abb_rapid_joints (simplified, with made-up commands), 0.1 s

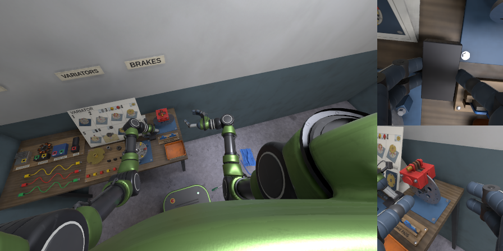R joints 18 -4 97 76 -95 14, 553 -151 238, 78 54 -31, 57 -82 0, 66, tips 0 -42 145, 12 41 146, -12 41 146. L joints -2 17 65 41 -74 80, 597 133 48, 17 0 -99, 1 -100 0, 37, tips 0 27 144, 12 -27 146, -12 -28 146. Torso joints 813. Base. Camera 98 -18 952, 48 -13 -87, -26 -97 0
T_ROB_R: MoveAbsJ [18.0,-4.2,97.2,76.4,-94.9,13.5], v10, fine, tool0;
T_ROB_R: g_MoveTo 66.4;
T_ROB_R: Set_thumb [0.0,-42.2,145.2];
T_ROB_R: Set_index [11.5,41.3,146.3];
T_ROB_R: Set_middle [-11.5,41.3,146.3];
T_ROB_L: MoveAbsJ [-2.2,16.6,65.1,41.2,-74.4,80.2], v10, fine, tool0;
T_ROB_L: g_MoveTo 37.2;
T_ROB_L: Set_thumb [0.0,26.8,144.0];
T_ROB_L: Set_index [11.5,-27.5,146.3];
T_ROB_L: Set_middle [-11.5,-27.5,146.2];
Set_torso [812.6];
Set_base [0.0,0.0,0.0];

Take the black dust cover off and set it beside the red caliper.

T_ROB_R: MoveAbsJ [18.0,-4.2,97.1,76.4,-94.9,13.5], v10, fine, tool0;
T_ROB_R: g_MoveTo 66.3;
T_ROB_R: Set_thumb [0.0,-42.5,145.2];
T_ROB_R: Set_index [11.5,41.3,146.2];
T_ROB_R: Set_middle [-11.5,41.3,146.2];
T_ROB_L: MoveAbsJ [-2.7,19.7,58.9,40.2,-74.0,81.5], v300, fine, tool0;
T_ROB_L: g_MoveTo 22.6;
T_ROB_L: Set_thumb [0.0,-7.3,128.5];
T_ROB_L: Set_index [11.5,1.7,136.1];
T_ROB_L: Set_middle [-11.5,1.6,136.1];
